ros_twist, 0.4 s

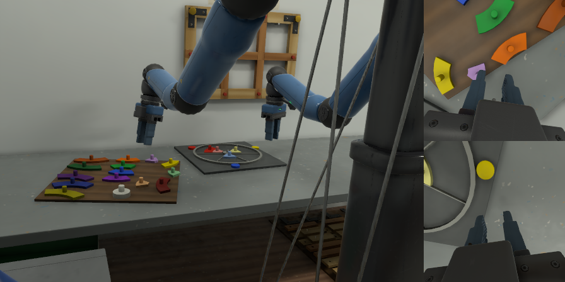R 617 -177 77, 0 0 -100, 46 -89 0, 28. L 650 298 78, -11 18 -98, 88 47 -1, 28. Base. Camera -569 533 409, 90 -36 -26, -36 -93 4

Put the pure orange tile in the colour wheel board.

right_twist: {linear: {x: 0.000, y: 0.000, z: 0.000}, angular: {x: 0.00, y: 0.00, z: 0.00}}
right_gripper: {position: 0.028}
left_twist: {linear: {x: -0.017, y: 0.122, z: -0.001}, angular: {x: -0.01, y: -0.01, z: 0.60}}
left_gripper: {position: 0.028}
cmd_vel: {linear: {x: 0.000, y: 0.000}, angular: {z: 0.000}}
